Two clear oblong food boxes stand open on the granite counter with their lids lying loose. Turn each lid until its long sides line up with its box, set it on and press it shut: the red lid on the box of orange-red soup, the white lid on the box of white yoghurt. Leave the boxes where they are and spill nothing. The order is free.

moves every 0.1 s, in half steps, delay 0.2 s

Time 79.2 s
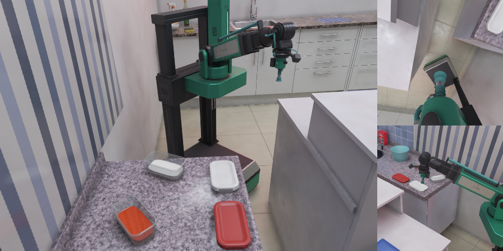C529 R585597507498600490415493448040e576557533

hold
R489506492495498497500
R472514478487494494500
R452528461474490490500
R433540444464486489500
R419550433460484492500
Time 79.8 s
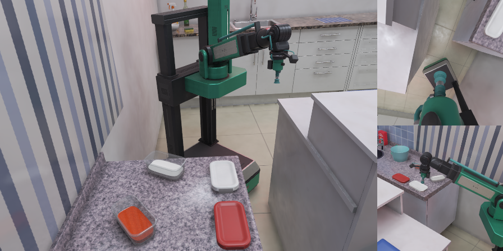C529 R581598504501599485416492446040e573558533

R419550431459484496500
R421550431464486501500
R418552430466488505500
R420554429473488510500
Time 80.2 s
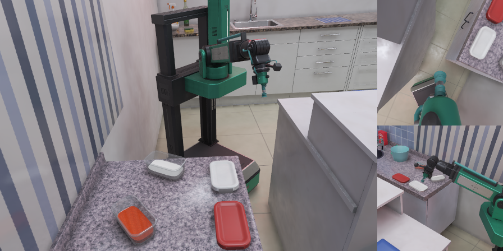C529 R566608491509591459422481441040e557569534

R420556429480488513500
R424556429488488516500
R426556428495490517500
R428558428496490517500
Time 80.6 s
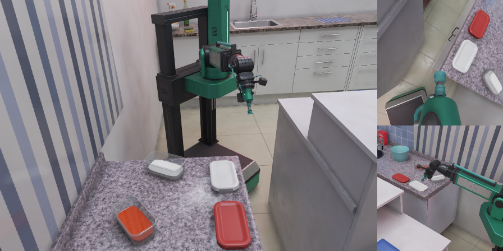C529 R551618478508584446428467439040e544581529

R431560430498490516500
R433562429500490516500
R432564427500488516500
R441560432500490514500
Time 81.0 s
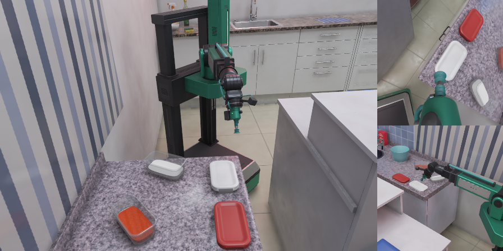C529 R534632462502583444438457435040e534591516

R453552442500492512500
R467538458500494510500
R480524475501496506500
R490514487500498502500
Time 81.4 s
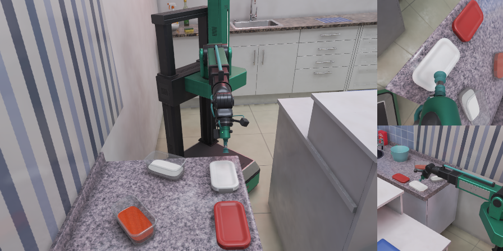C529 R523643449498583444447451430040e526601502

hold
hold
R500498500
hold
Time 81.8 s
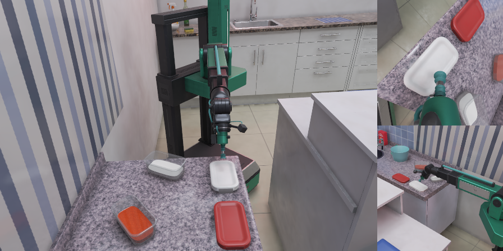C529 R521646446497583444449450430040e524605498

R500502498502500500460
R499508496510500500500
R501516492518500499500
R500522490526500500500
R500526490532500499500
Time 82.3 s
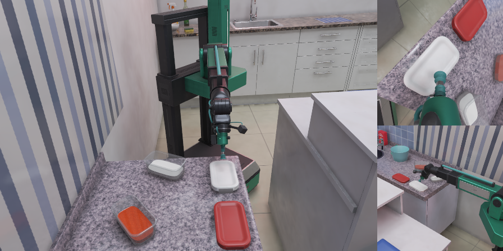C529 R521647446497585448449454428040e524605497

R498526490534500499500
R498528490534500497500
R499528492536500497500
R501526494534500499500
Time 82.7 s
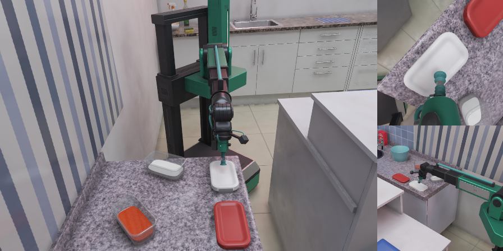C529 R521652444498595467449471419000e523605486

R501522496532500499500
R500518498524500498500
R500516498514500500500
R500516500
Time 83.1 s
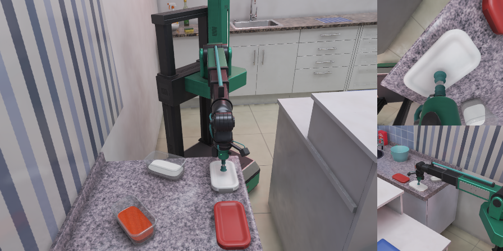C529 R521657442499600490448491415000e523607473

R500514500
R500512500
hold
hold
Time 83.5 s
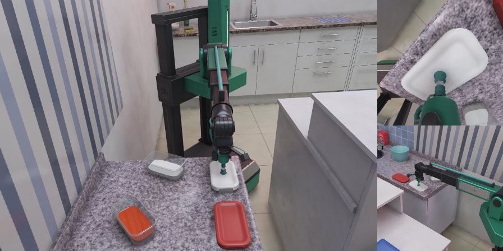C529 R521660442499600494448494415000e523610470

R500496500500498500500
R496482501500496500500
R488464502502492500500
R469448507504476499500
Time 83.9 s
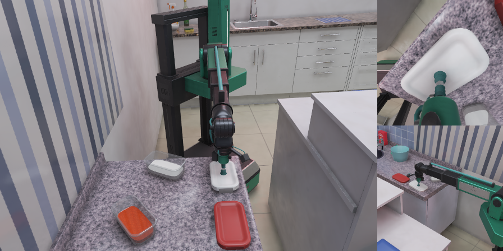C529 R521660442499600494449494414000e523610470

R445440512506460501500
R416438519509446503500
R396446522507438503500
R381456526504434501500
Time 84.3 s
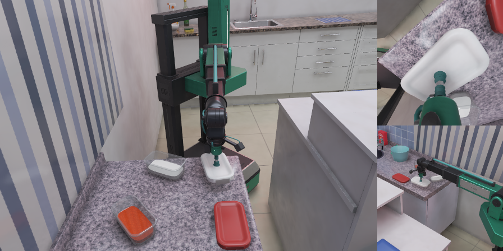C529 R513650444500600497467497406000e517602470

R377468529502434502500
R377478527500434502500
R380486524500436502500
R394496522500442500500
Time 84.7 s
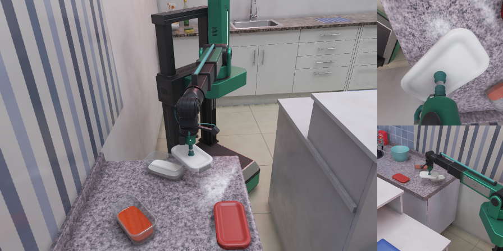C529 R489641450500600499512499401000e497594474

R418504519500454500500
R447510512500470502500
R467512507500482502500
R483512505
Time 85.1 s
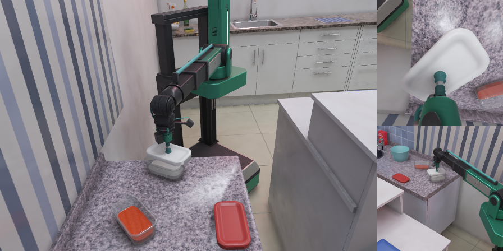C529 R469641454500600499548499412000e478593478

R494508501500496500500
hold
hold
hold
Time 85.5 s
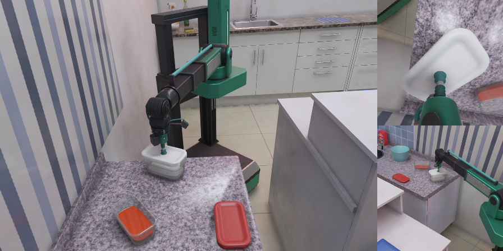C529 R466643455499600499553500415000e475595479

hold
R500504498
R498508498502500498500
R498512498
R500512500
R502512500
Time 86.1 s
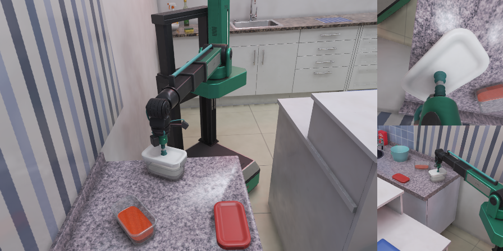C529 R465644454500600499553500415000e474596478

R500512500
R500512500
R500512500
R500512500
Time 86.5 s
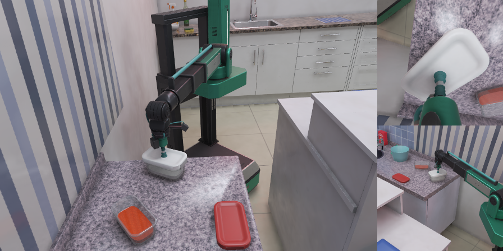C529 R465646454500600500553500415000e474598478

R500514500
R500514500
R500512500
R500512500
